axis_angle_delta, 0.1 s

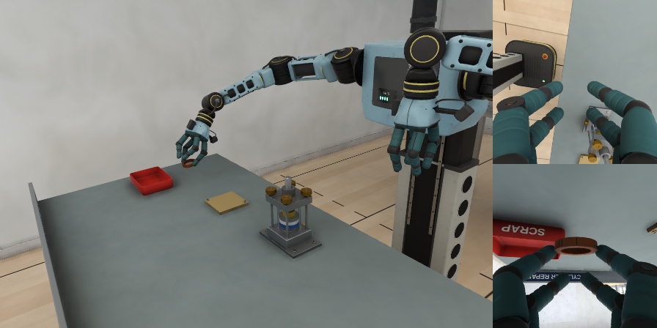R 574 -491 96, 65 18 -73, -25 97 2, 43, tips 19 -28 131, 19 31 131, -19 14 129, -19 -14 129. L 391 226 241, 0 0 -100, 99 16 0, 27, tips 19 22 131, 19 -21 131, -19 -22 131, -19 23 131. Base. Camera 1025 622 530, -49 -79 -37, -83 55 -6

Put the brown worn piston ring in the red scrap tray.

right position: 1.1 -2.0 -0.1; rotation: -0.19 0.15 -0.97 4.6; gripper: 2.9; thumb: 0.0 0.9 -0.2; index: 0.2 -1.4 -0.3; middle: 0.0 0.0 0.0; ring: 0.0 0.0 0.0
left position: 0.0 0.0 0.0; gripper: 2.7; thumb: 0.0 0.0 0.0; index: 0.0 0.0 0.0; middle: 0.0 0.0 0.0; ring: 0.0 0.0 0.0
base: 0.0 0.0 0.0
